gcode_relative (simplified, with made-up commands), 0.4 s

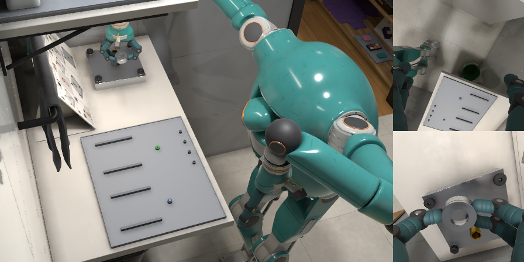R 393 -512 110, 0 0 -100, 92 -40 0, 34, tips 0 -26 129, 12 25 130, -12 25 130. L 339 320 319, -1 0 -100, 96 26 -1, 126, tips 0 75 145, 12 -74 147, -12 -74 147. Base. Camera 849 885 1350, -33 -59 -74, -90 42 6

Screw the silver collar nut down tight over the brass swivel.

T1 G91 G1 X-0.1 Y-63.3 Z-13.4 A0.1 B0.2 C6.2 S19.5
